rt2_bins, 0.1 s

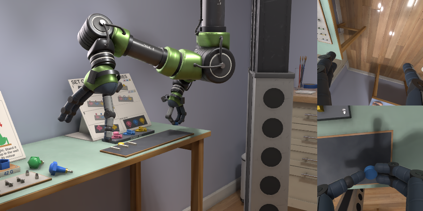R 233 -480 870, 0 0 -100, -49 -87 0, 16, tips 0 -17 129, 12 16 131, -12 17 131. L 368 447 1057, 31 18 -93, -86 47 -20, 126, tips 0 75 145, 12 -74 147, -12 -74 147. Base. Camera 68 1386 1264, 13 -98 -16, -99 -13 0

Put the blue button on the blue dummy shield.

0 145 134 128 128 129 132 252 128 128 128 128 128 128 128 128 128 128 128 128 128 128 128 0 128 128 128 128 128 128 128 128 128 128 128 128
